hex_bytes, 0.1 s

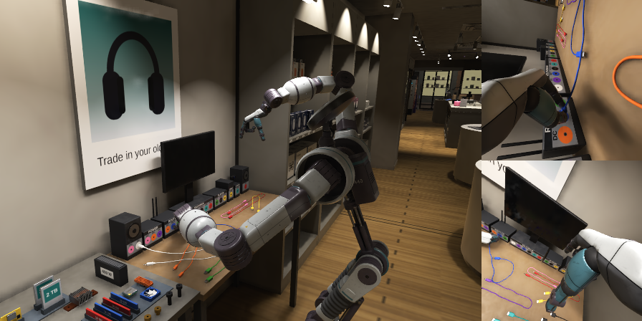R 67 326 1907, 0 100 0, -86 0 51, 85, tips 21 -14 152, 22 129 153, 8 55 93. L -328 775 1674, -62 65 44, -49 12 -87, 2, tips 18 -41 154, 25 -71 155, 9 -56 79. Base. Camera 835, 0 24 97, 100 -1 0

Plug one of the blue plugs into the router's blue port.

8008008008008008004798008008008008008008008008007EF80880D800800800FFF8027E78008038107FE800800800800800800
